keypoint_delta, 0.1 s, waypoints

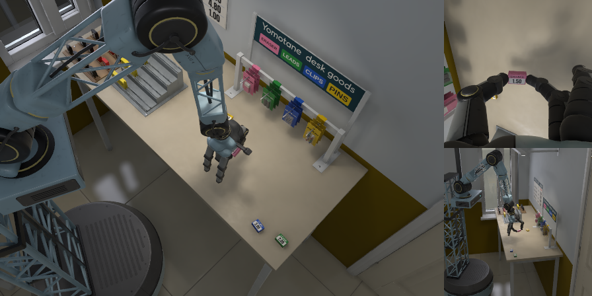R 86 1141 659, 27 94 19, -63 32 -70, 34, tips 0 -32 176, 30 111 168, 0 26 178, -30 108 169. Base. Camera 2087, 3 86 50, 100 -4 0

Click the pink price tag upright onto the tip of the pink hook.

R484490523515483513552483526t500504499i500496503m500494499r500498502 B500500500
